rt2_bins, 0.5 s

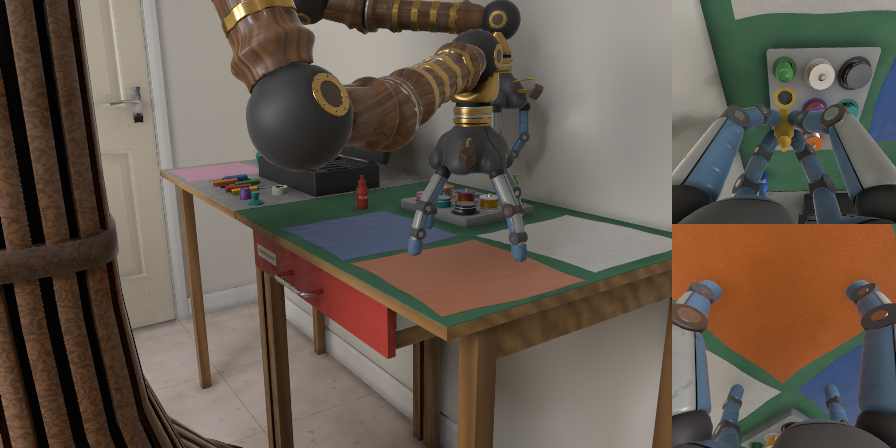R 512 -287 858, 0 0 -100, 0 100 0, 195, tips 0 -110 179, 109 0 179, 0 109 179, -109 0 179. L 778 -61 930, -1 0 -100, -71 -70 1, 21, tips 0 20 178, 20 1 178, 0 -20 178, -20 0 178. Base. Camera -126 -1003 1134, 46 85 -26, 87 -49 -3

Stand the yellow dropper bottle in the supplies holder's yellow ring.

0 128 128 128 128 128 128 0 128 128 128 128 128 128 128 128 128 128 128 128 128 123 97 129 128 129 247 128 128 128 128 128 128 128 128 128 128 128 128 128 128 128
